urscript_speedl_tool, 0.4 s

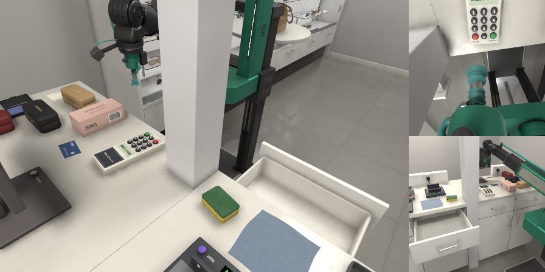R -187 326 682, 0 100 0, -79 0 61, 40. Camera 1507, 3 60 80, 100 -4 0

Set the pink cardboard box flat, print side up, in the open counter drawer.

speedl(in_tool([-0.008, 0.175, 0.087, 0.01, 0.00, -0.73]), a=5)
rq_move(0)
